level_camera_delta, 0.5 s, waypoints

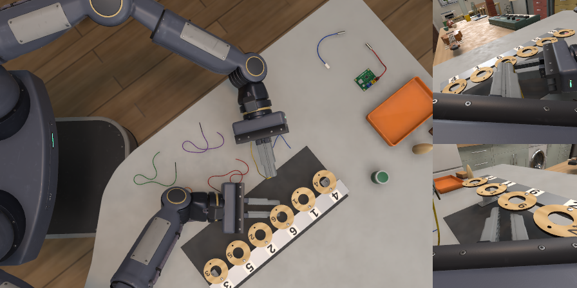R 133 842 -37, 99 10 -2, -2 0 -100, 14. L 118 782 44, 22 10 -97, -92 34 -18, 0. Camera 900, 0 99 13, 100 0 0

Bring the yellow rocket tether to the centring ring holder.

R500500500 L511508441481503536501
